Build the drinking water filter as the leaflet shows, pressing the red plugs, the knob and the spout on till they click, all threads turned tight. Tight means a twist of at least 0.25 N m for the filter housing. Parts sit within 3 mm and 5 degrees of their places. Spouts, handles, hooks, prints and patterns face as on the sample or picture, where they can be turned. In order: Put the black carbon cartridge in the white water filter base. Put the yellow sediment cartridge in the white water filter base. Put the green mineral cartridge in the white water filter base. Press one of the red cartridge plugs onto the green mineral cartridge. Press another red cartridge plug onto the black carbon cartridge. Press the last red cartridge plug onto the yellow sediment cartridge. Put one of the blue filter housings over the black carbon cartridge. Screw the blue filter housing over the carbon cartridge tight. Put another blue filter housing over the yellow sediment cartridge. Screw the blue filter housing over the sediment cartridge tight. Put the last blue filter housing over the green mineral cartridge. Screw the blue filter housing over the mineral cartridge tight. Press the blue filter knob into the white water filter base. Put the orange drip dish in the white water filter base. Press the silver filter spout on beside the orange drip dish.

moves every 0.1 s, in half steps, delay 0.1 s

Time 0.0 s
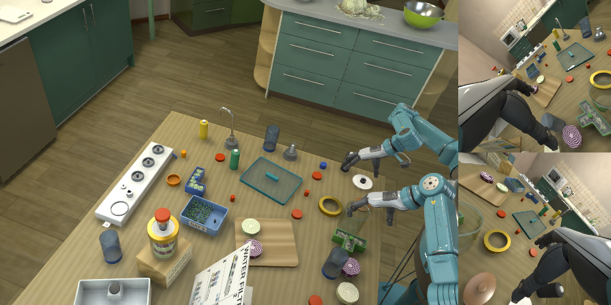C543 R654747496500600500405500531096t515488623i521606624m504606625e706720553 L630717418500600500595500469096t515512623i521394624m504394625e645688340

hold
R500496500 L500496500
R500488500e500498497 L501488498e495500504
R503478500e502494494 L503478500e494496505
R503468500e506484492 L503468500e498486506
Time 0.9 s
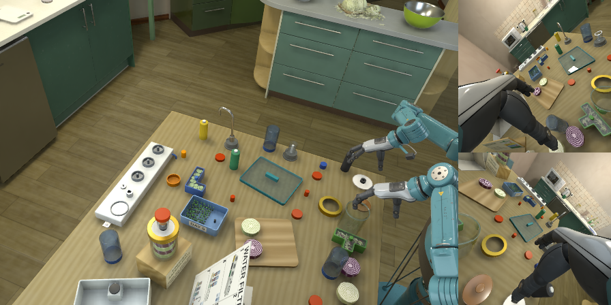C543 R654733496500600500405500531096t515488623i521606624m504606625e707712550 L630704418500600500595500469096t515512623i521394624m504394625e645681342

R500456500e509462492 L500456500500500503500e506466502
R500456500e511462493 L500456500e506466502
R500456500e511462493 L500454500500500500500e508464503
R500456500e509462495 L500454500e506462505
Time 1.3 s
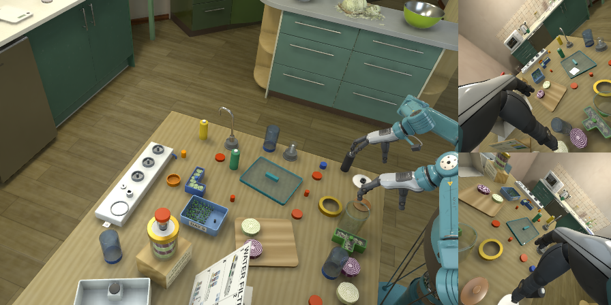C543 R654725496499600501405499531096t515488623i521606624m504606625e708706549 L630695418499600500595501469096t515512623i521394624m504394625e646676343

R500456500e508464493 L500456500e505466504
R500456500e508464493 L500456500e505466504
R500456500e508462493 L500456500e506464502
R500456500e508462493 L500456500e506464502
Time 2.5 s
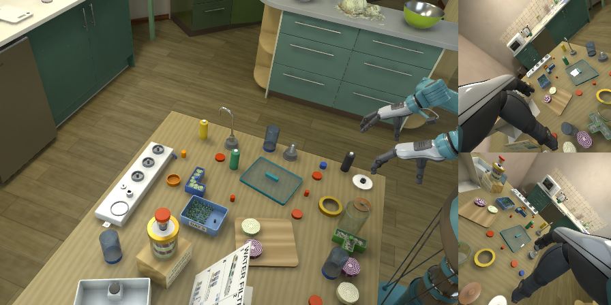C543 R654696496500600500405500531096t515488623i521606624m504606625e712680544 L630666418499600500595501469096t515512623i521394624m504394625e649651346

R499472502e505474494 L499472502e499476504
R499482502e505486494 L500482500e499488504
R500492500e499500494 L500492500e494500508
hold
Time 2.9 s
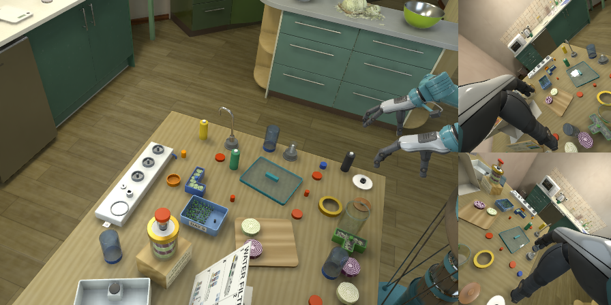C543 R654691496500600500405500531096t515488623i521606624m504606625e713677543 L630662418499600500595501469096t515512623i521394624m504394625e649649347

hold
hold
hold
hold
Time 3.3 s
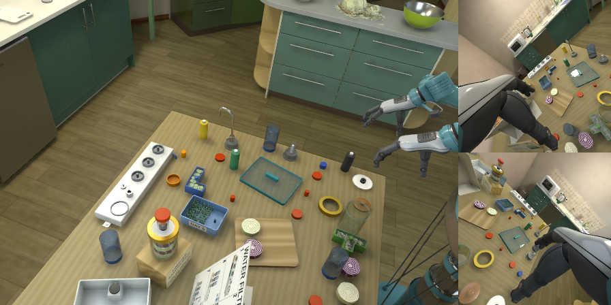C543 R654691496500600500405500531096t515488623i521606624m504606625e713678543 L630662418499600500595501469096t515512623i521394624m504394625e649649347

B503504504
B510512513
B519522524
L491502493501500498500 B526532533
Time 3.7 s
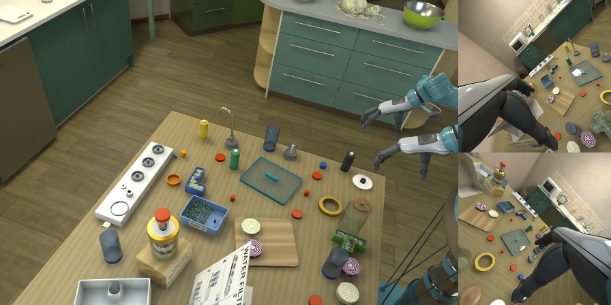C543 R649691492500600500404500528096t515488623i521606624m504606625e709677541 L627661414499600500596501472096t515512623i521394624m504394625e647649344

B531539540
B535544546
B538547549
B538548550
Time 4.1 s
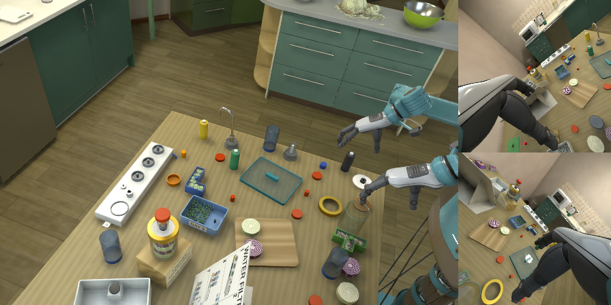C543 R618691461500600500401500513096t515488623i521606624m504606625e667677517 L608661380500600500599500487096t515512623i521394624m504394625e638649313

B536546548
R501498498 B533542544
L506498502 B529536538
B522528530
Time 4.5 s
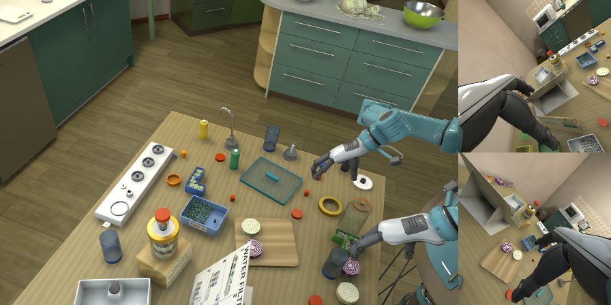C543 R596691431500600500400500501096t515488623i521606624m504606625e641677496 L595662349500600501600500499096t515512623i521394624m504394625e635649290

R502500504 B515518520
B507508509
hold
hold
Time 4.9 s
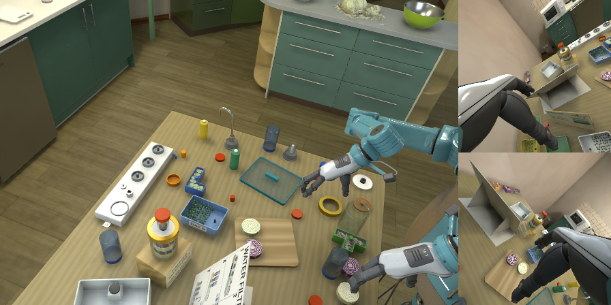C543 R588691419500600500400500496096t515488623i521606624m504606625e627677483 L592662337500600501600500504096t515512623i521394624m504394625e635649277

hold
hold
hold
hold
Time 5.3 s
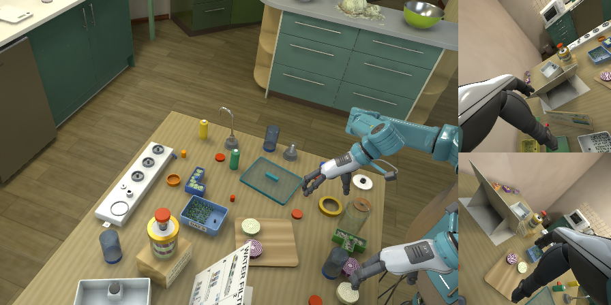C543 R588691419500600500400500496096t515488623i521606624m504606625e628677483 L592662338500600500600500504096t515512623i521394624m504394625e635649277

hold
hold
hold
R503530482500498500500t500504501i500497501m500496500e502500501
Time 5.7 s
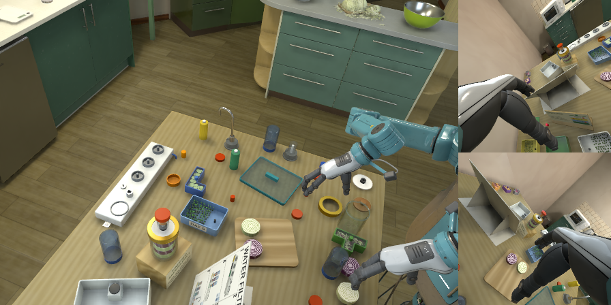C543 R588691419500600500400500496096t515488623i521606624m504606625e627677483 L592662338500600500600500504096t515512623i521394624m504394625e635649277

R510562465500496500500t500509501i500491501m500491500e500498500
R512584451500496500500t500510501i500489501m500488500e496510492
R513592444500494500500t500506500i500490500m500489500e493530477
R514596443500492500500t500505500i500496500m500495500
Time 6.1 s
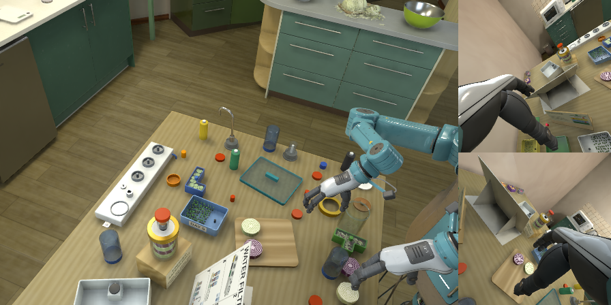C543 R591707410500600500400500493081t515498624i521594626m504594625e627680481 L592662338500600500600500504096t515512623i521394624m504394625e635649277

R514598443500494500500t500501500i500501500m500499500
R515598445499494502500t500511501i500494501m500497500
R513596444499494502500t500503500i500498500m500498500
R513596444498494499500t500508500i500496500m500497500
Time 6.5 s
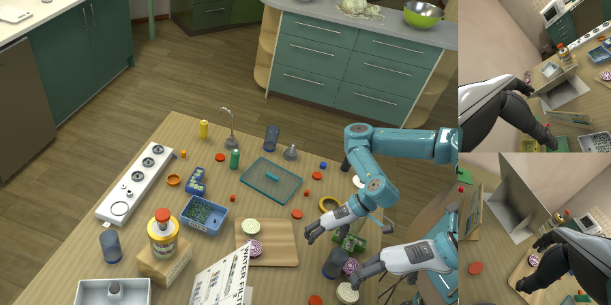C543 R593728398500600500401500488070t515505625i521589626m504591625e627692473 L592661338500600500600500504096t515512623i521394624m504394625e635649277

R514598443498494499500t501518499i500490500m500493500
R513598447499494502500t500497500i500501500m500501500
R512598451499492502500
R510594457500492500500m500504500
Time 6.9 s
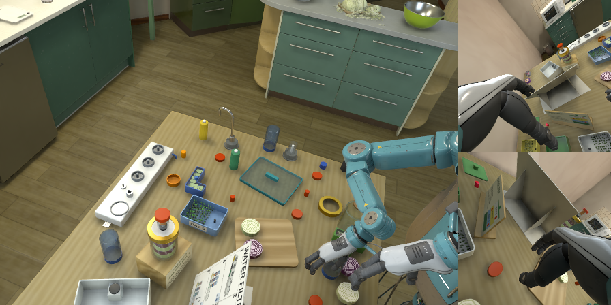C543 R596749386500600500401500483066t515507625i521588626m504590625e629703464 L592662338500600500600500504096t515512623i521394624m504394625e635649277

R510590465500494500500
R507582475
R504570485499498502500e514522485
R502540494499498502500
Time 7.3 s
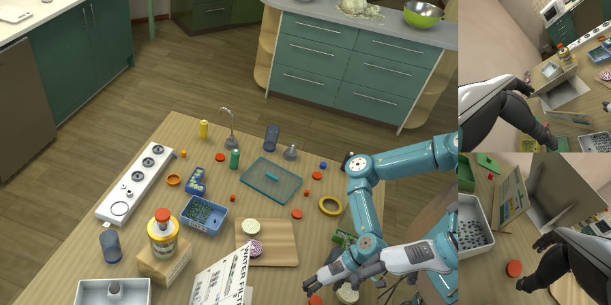C543 R598767380500600500402500480072t515503625i521590626m504591625e633711458 L592661338500600500600500504096t515512623i521394624m504394625e635649277

hold
hold
R499500502
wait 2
R498518499t500501500m500497500
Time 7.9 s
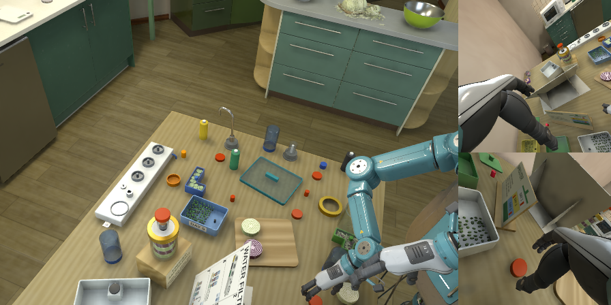C543 R598769380500600500402500480073t515503625i521590626m504591625e633711458 L592662338500600500600500504096t515512623i521394624m504394625e635649277

R498538499t500503500i500498500m500495500
R500546500m500495500
R500544500t500503500i500498500m500495500
R498536499t500503500i500497500m500495500
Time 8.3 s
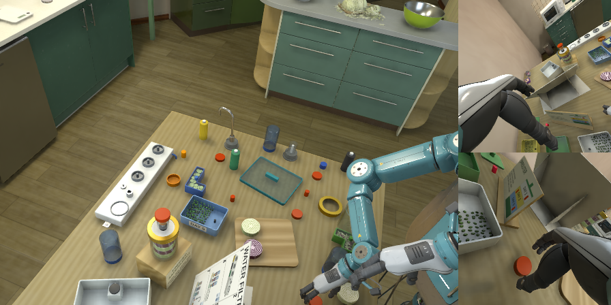C543 R598776380500600500402500480067t515505625i521589626m504586625e635714456 L592662338500600500600500504096t515512623i521394624m504394625e635649277

R500526500t500503500m500495500
R500514500t500503500i500497500m500495500
Rt500503500i500497500m500495500
Rt500503500i500497500m500495500
